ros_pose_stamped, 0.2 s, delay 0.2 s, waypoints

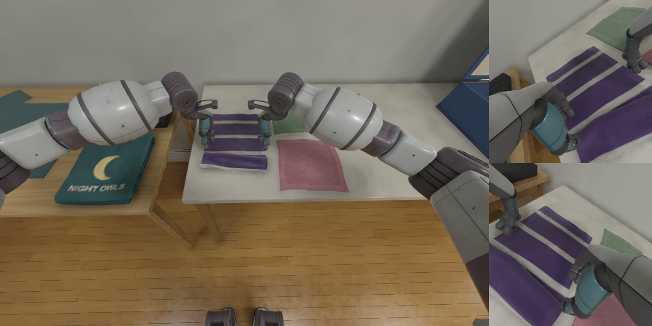R 694 -80 72, -34 4 -94, 94 7 -34, 42, tips 21 27 153, 30 90 154, 6 89 154. L 697 151 74, -33 -4 -94, -94 6 33, 41, tips 21 -28 153, 30 -89 154, 6 -89 154. Base. Head 0 54. Camera 192 0 624, 58 0 -81, 0 -100 0
right_pose: {position: {x: 0.6942, y: -0.0800, z: 0.0721}, orientation: {x: -0.673, y: -0.719, z: 0.103, w: 0.139}}
right_gripper: {position: 0.0422}
right_thumb: {thumb_x: 0.0209, thumb_y: 0.0267, thumb_z: 0.1528}
right_index: {index_x: 0.0298, index_y: 0.0895, index_z: 0.1544}
right_middle: {middle_x: 0.0058, middle_y: 0.0892, middle_z: 0.1543}
left_pose: {position: {x: 0.6973, y: 0.1509, z: 0.0736}, orientation: {x: 0.676, y: -0.717, z: -0.101, w: 0.134}}
left_gripper: {position: 0.0412}
left_thumb: {thumb_x: 0.0210, thumb_y: -0.0276, thumb_z: 0.1528}
left_index: {index_x: 0.0301, index_y: -0.0891, index_z: 0.1545}
left_middle: {middle_x: 0.0056, middle_y: -0.0892, middle_z: 0.1544}
base: {forward: 0.0000, left: 0.0000, turn_left: 0.000}
head: {pan: 0.001, tilt: 0.950}

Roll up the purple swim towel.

right_pose: {position: {x: 0.6893, y: -0.0780, z: 0.0718}, orientation: {x: -0.676, y: -0.723, z: 0.082, w: 0.117}}
right_gripper: {position: 0.0453}
right_thumb: {thumb_x: 0.0210, thumb_y: 0.0261, thumb_z: 0.1529}
right_index: {index_x: 0.0299, index_y: 0.0915, index_z: 0.1544}
right_middle: {middle_x: 0.0058, middle_y: 0.0910, middle_z: 0.1543}
left_pose: {position: {x: 0.6924, y: 0.1479, z: 0.0743}, orientation: {x: 0.679, y: -0.721, z: -0.081, w: 0.112}}
left_gripper: {position: 0.0446}
left_thumb: {thumb_x: 0.0211, thumb_y: -0.0259, thumb_z: 0.1528}
left_index: {index_x: 0.0301, index_y: -0.0911, index_z: 0.1545}
left_middle: {middle_x: 0.0056, middle_y: -0.0912, middle_z: 0.1544}
head: {pan: 0.001, tilt: 0.952}
